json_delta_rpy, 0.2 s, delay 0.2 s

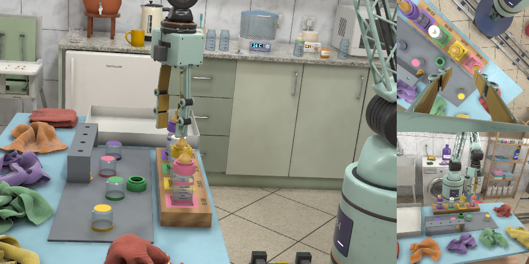R 657 46 242, 0 1 -100, -56 83 1, 73. Base. Camera 732 1453 683, -10 -95 -31, -99 8 8

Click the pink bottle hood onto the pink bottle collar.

{"arm": {"position": {"x": 28.5, "y": -33.8, "z": -15.5}, "rotation": {"roll": 0.1, "pitch": -0.2, "yaw": -4.3}}}
